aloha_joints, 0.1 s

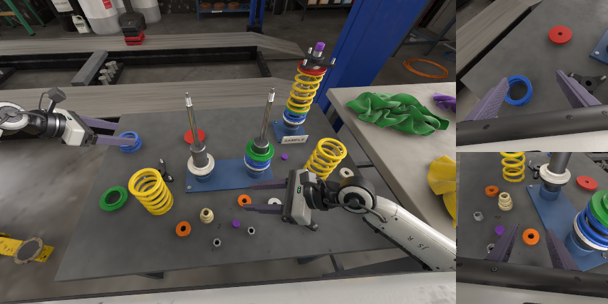R joints -3 48 -27 124 -112 48 -36, 368 -87 774, 30 73 -62, 92 -38 0, 58. L joints 53 64 -61 82 -76 47 -43, 596 328 830, 49 -49 -72, -70 -71 0, 100. Torso joints 320. Base. Head -3 52. Camera 145 -4 1282, 61 -4 -79, -6 -100 0
[0.928, 1.113, -1.071, 1.427, -1.331, 0.817, -0.743, 0.78, -0.044, 0.839, -0.466, 2.165, -1.961, 0.839, -0.620, 0.45, 0.320, 0.000, 0.000, 0.000, -0.061, 0.909]

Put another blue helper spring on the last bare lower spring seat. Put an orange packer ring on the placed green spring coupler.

[0.901, 1.033, -1.032, 1.214, -1.238, 0.848, -0.951, 0.78, -0.045, 0.839, -0.466, 2.165, -1.960, 0.839, -0.621, 0.45, 0.320, 0.000, 0.000, 0.000, -0.061, 0.909]
